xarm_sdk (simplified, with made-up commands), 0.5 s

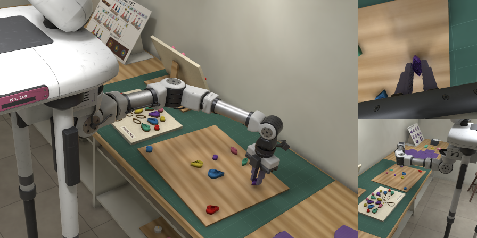R 750 -323 844, 0 0 -100, -5 -100 0, 17. Base. Camera -296 -977 1843, 58 60 -55, 77 -63 11
arm.set_servo_cartesian([750.3, -323.3, 844.2, 179.9, 0.0, -3.0])
arm.set_gripper_position(130)
base.move(0.0, 0.0, 0.0)

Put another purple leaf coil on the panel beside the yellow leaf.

arm.set_servo_cartesian([734.3, -232.2, 872.0, 180.0, 0.1, -9.3])
arm.set_gripper_position(100)
base.move(-0.2, 0.2, 0.0)
